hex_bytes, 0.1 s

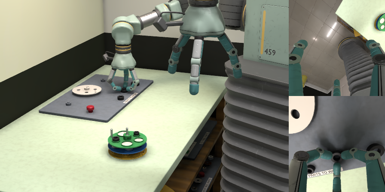R -85 612 1746, 0 100 0, 92 0 39, 23, tips 0 -20 133, 17 10 133, -17 10 133. L 116 308 962, 0 100 0, -70 0 72, 142, tips 0 82 147, 71 -41 147, -71 -41 147. Base. Camera 1430, 0 34 94, 100 1 0

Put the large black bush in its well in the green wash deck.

7F57FE7E1800800800F0880081B7F27E57F67EE8177F07EF800800800800800800000800800800800800800800800800800800800
